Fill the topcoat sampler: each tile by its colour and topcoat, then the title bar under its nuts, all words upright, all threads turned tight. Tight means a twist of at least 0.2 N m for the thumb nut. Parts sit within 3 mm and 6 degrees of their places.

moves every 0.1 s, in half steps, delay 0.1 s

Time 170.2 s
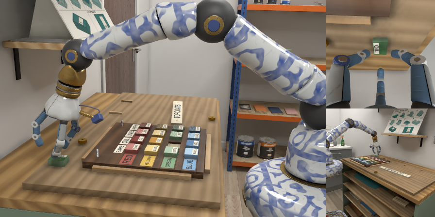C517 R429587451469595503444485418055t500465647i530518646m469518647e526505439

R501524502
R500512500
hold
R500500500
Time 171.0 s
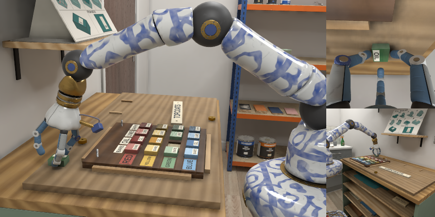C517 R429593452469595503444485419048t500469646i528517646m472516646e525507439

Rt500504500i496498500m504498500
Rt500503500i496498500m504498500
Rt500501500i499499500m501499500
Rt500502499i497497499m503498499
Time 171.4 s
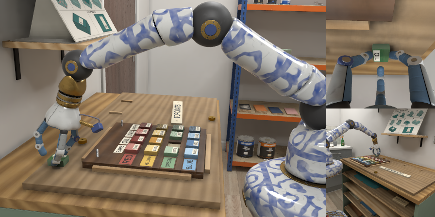C517 R429593452469595503444485419040t500472647i525515647m477514646e525507439

Rm502499499
Rt500504499i496496499m503498499
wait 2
R500490500
R501476502
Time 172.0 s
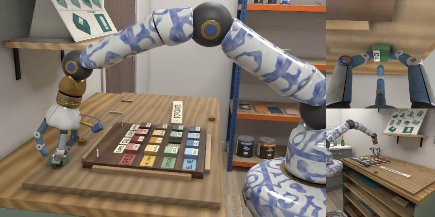C517 R429593452469595503444485419037t500473646i524515647m479512645e525507439

R508454504500504500500
R520440508499512498500
R549446516498528501500
R577464526499544503500
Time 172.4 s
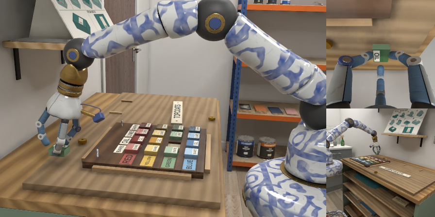C517 R431584453469595504441484421037t500473646i524515647m480512645e528503439

R604480537499558503500
R617494543499568503500
R625498544499572503500
R626500546499574503500e568458462
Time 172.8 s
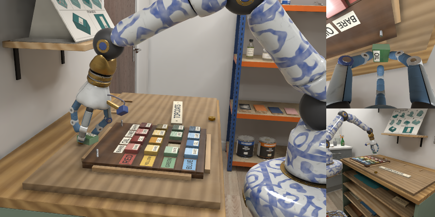C517 R452579460470594515415481451037t500473646i524515647m480512645e543488433

R626500546501574502500
R624500545501574502500
R625498547504574502500
R622498546504572502500
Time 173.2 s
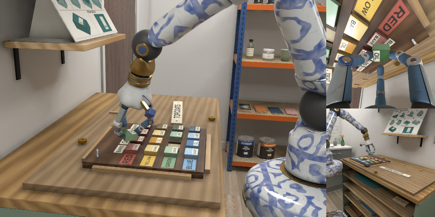C517 R479579470478594528403477501037t500473646i524515647m480511645e557480427

R614500542504568502500
R600504539503560501500e526494478
R571516527504544499500i497495498e503504476
R540528514503526498500e485510481
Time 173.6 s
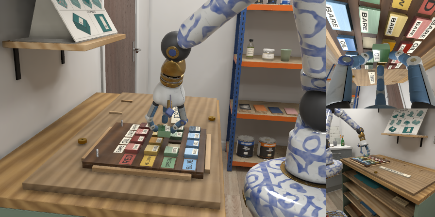C517 R503580480492593536415474547037t500473646i524515647m480511645e567476424

R517528508
R505520504502504499500
R502510499
R500504500500500500500
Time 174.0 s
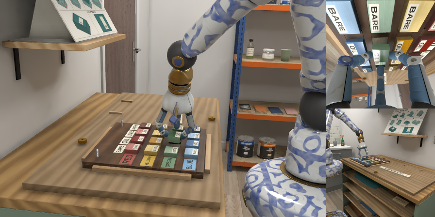C517 R509585482497592538421474556037t500473647i524515646m480511645e564478421

hold
hold
R498498497
R497498495496498501500
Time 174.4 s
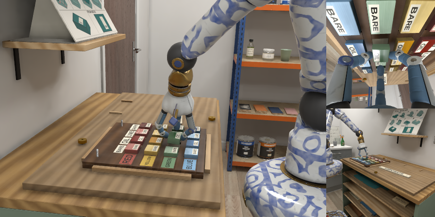C517 R509586482497592538422474556037t500473647i524515646m480511645e564478421

R498498494494496502500
R498500494494496502500
hold
R499504498
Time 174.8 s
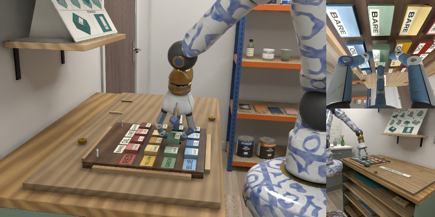C517 R509586481495594535421475555037t500473647i524515646m480511645e565477423

R500506500
R500506500
R500506500
R502504499
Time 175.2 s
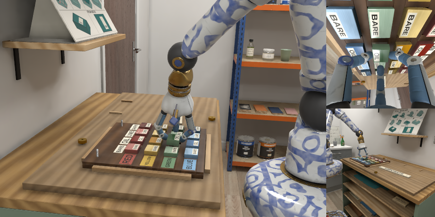C517 R508587481495594535420475555037t500473647i524515646m480511645e564477423

R503502498
R504502495
R502504499495500496500
R497504502492500491500
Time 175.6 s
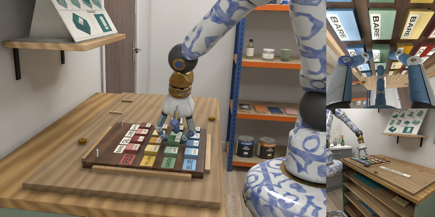C517 R509588480495594535420475555037t500473647i524515646m480511645e564477423

R494504506490500488500
R496506505489500491500
R497506502492500496500
R498504501
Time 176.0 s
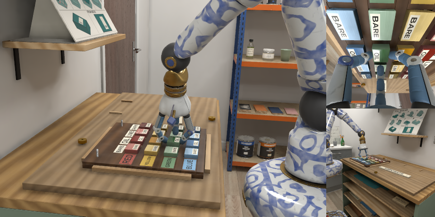C517 R508589481502596528419485557036t500473647i524515646m480511645e560479426

Ri499495499
hold
hold
R500500500503500501500
R501496502504500502500
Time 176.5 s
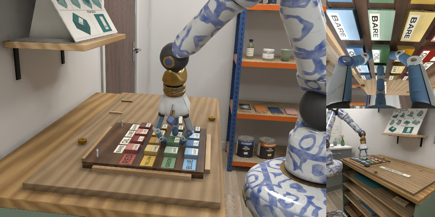C517 R508589481503596527419486557037t500473647i524514646m480511645e559479427

R501490502506500506500
R501484502510502508500
R502486499509502506500i496497499
R502492499505500504500
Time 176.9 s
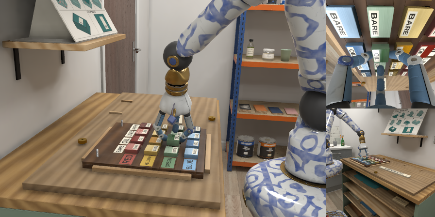C517 R508587481499595532420480557037t500473647i525514646m480511645e562478425

hold
hold
R500498500
hold
R500500500501500502500
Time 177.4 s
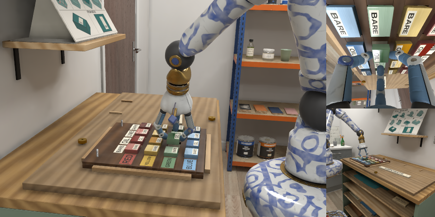C517 R508586481498594533420478556037t500473647i525515646m480511645e563477424

R501504502502502503500
R504506502503502505500
R504508502504502502500
R501508502
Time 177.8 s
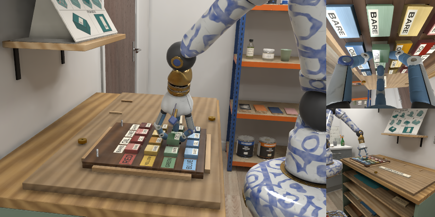C517 R509587481496594535421476556037t500473647i525515646m480511645e564477424

R500506500
R500504500
R502504496
R504502495
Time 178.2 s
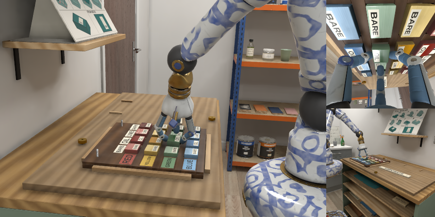C517 R509588481496593536421475557037t500473647i525515646m480511645e563478423

R502502499495500496500
R498504501490500492500
R496506505489500491500
R496504505489500491500
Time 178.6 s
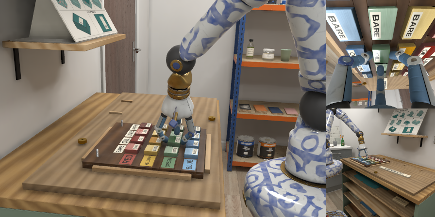C517 R509589481499595533421479557037t500473647i524515646m480511645e561478424

R496502505
hold
hold
Ri498497499
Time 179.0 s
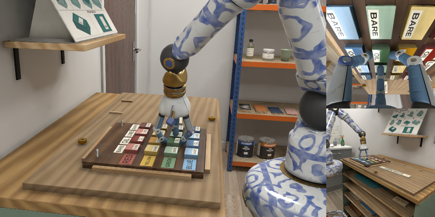C517 R509590482503596528420485558037t500473647i524515646m480511645e558479427

Rt500501500i499499500
Rt500499500i501500500
Rt500498500i501501500m499501500
Rt500498500i502501500m498501500
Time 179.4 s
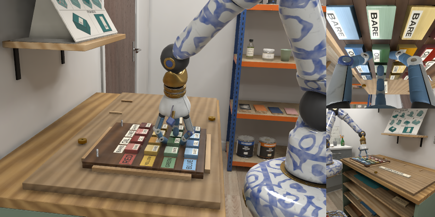C517 R509590482503596528420485558038t500472647i525515647m480512645e558479427

Rt500498500i503502500m497502500
hold
Ri503502500
Ri504502500
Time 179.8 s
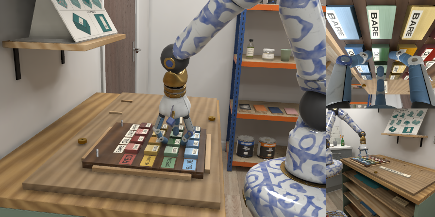C517 R509590482503596528420485558042t500469647i526515646m477513645e558479427

hold
Ri504502501
hold
Ri504503502
R499498498
R499494498i505503502
R500488500
R498482501
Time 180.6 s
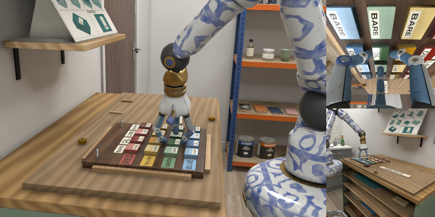C517 R509589481502596528420485558044t500469647i528517647m477513645e559479427

R498476501i502501500
R500458500i500500499
R501444502i497498499m498501501
R501452502
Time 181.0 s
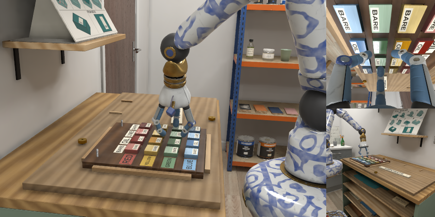C517 R508581482502596528420485558046t500469647i530518647m477513645e563477428

R500472500i497498500m497502501
R500488500
R500496500
hold
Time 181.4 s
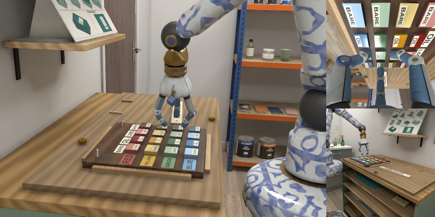C517 R509576482503596528420485558046t500469647i527516647m474515646e568475429

hold
Rt500497501i502501501m497502501
Rt500485504i513507504m487508504
Rt500471504i528516504m471517504
Rt500458500i537521500m463521500
Rt500465497i533519496m467519497
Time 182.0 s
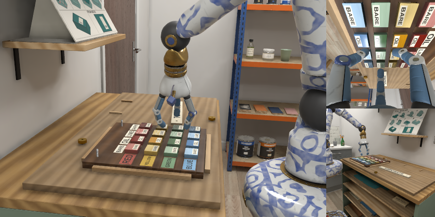C517 R509576482503596528420485558072t500456651i538522651m462522650e568475429

Rt500478496m480512495
Rt500488497
Rt500494498
hold
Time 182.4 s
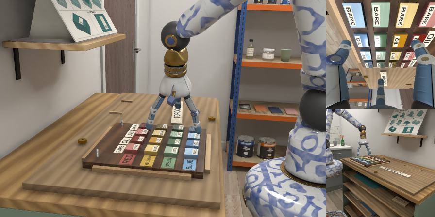C517 R509576482503596528420485558142t500420648i570540647m430541647e568475429

Rt500507500i498499500m503498500
R500500507499496498500t500514500i493496500m508495500
R502500521498488497500i490494500m511493500
R503500551494474494500t500509500i491495500m510494500
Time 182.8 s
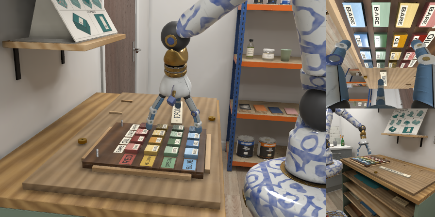C517 R509576482503596528419486557139t500424647i568539647m433539647e567475430

R505498580491460489500t500506500i491495499m510494500
R507498605490448488500t500505500i491495500m510494500
R507500620487440487500t500505500i491495500m510494500
R510504628486436490500t500505500i490494500m510494500
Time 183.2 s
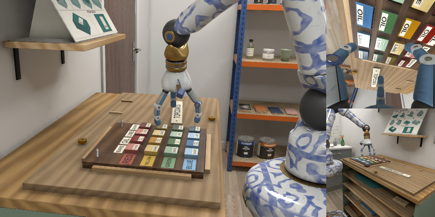C517 R510576498503597523406495534112t500435647i556532647m446531647e563476438

R510506630487434492500t500507500i491494500m510494500
R511510629487434492500t500508500i491494500m510494500
R511514629488434493500t500508499i490494499m510494496e460544596
R510518630489434495500t500508500i490495496m504498500
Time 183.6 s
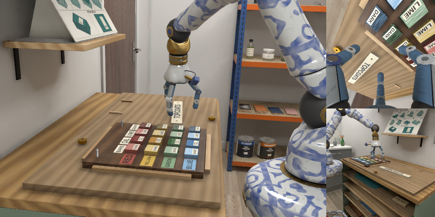C517 R511577525502599514401504486090t500442647i545526647m457524647e553482457

R508518629489432498500t500508500i496498500m504498497
R510518628489432498500t500508500i496498497
R512518627490436499500t500503499i498499499m502499499
R509516612491444501500t500502499i493496497m505497498
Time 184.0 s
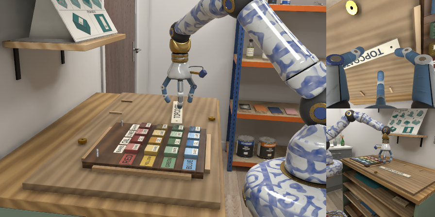C517 R513581553502600505420504440073t500452647i538522645m464521644e548495481

R507514591494454502500t500502500i500500499m500500499
R504508557497470502500t500505498
R502504528498484501500t500504500i501500500m499500500
Rt500505499i497498499m503498499
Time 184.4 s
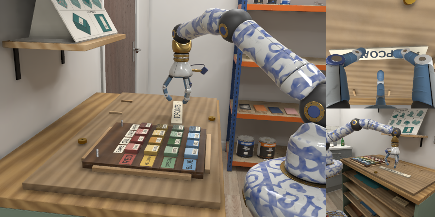C517 R515584572501600500445500417067t500455646i534520643m466520643e551511500

Rt500502498i501500500m499500500
Rm499501501
R500500500
hold
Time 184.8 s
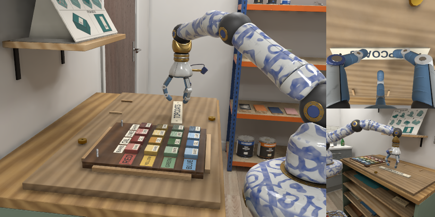C517 R515584573500600500447500415064t500460643i535520643m465520643e551512501

R500504500
R500512500
R500528500
R502540499
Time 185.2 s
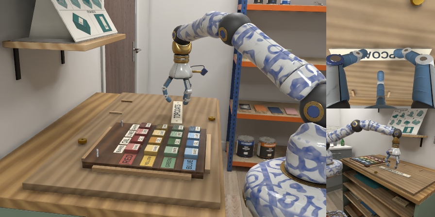C517 R515586573500600500447500415066t500459643i535520643m465521643e551513501

R502546499503500501500
R502542499
R502528499
R500516500t500502498i498499498m502499497
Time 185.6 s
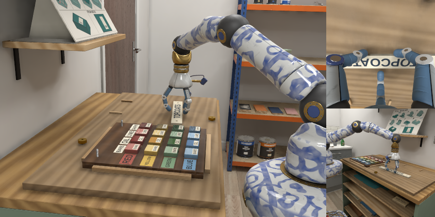C517 R515595573500600501447501415066t500459643i535520643m465521643e550514501

R500508500t500503499i496498499m504498499
R500506500t500501498i498499497m502499497
R500504500t500502498i499500500m501499500
R502506499t500503499i496498499m504497499
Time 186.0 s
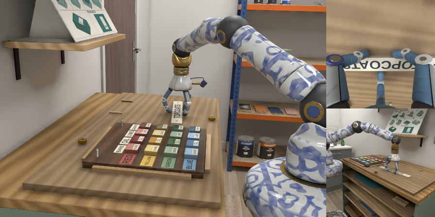C517 R515597573500600501447501415060t500462641i533519641m467519641e549515502

R502506499t500507498i492496498m508495498
R500508500t500507498i491495497m509495497
hold
hold
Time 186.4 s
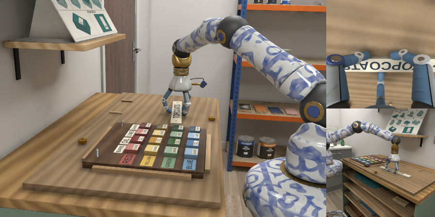C517 R515597573500600501447501415051t500467639i527515639m469518640e549515502

Rt500502499m508495498
hold
Rt500503498i497499498m508495497
Rt500503497i496500497
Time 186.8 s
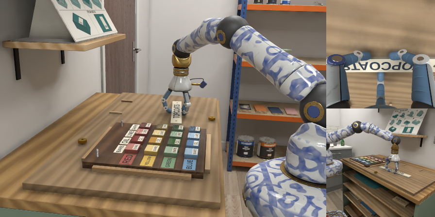C517 R515598573499600501447501415050t500468639i527514639m469518639e549515502

Rm509495496
hold
Ri497500498m509495496
R503500501
R503494501
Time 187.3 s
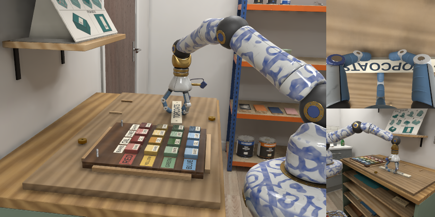C517 R515598573500600501447501415049t500469637i526513637m469518638e549515502

R502480499i496501499
R499456498e499488491
R497440495i496502499e499484488
R489438483
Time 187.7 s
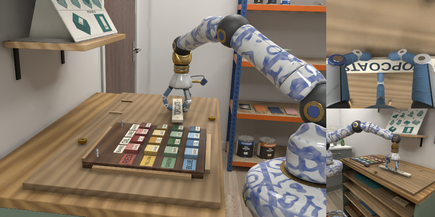C517 R515593573500600501447501415048t500468637i527513636m469518638e550514501

R480446466
R465466439500502500500
R452486417
R442496402500502500500
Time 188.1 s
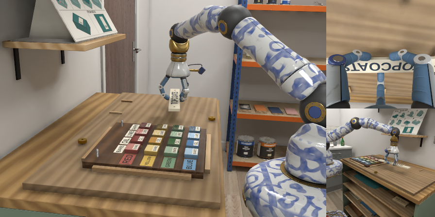C517 R511583566500600501446501416048t500469636i526513636m469518638e549506494

R438498395500504500500
R437498393
R437500393499502498500
R437500393499502498500e478482438
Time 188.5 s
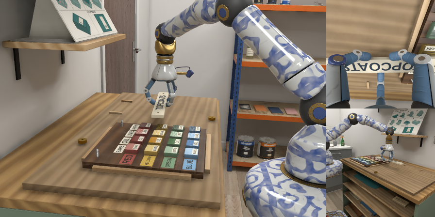C517 R498582543500600502445501417048t500469636i526513636m469518638e545497480

R437500393500504500500e478486438
R437498393e481490443
R438500395498502501500e483496449
R438500395498504501500
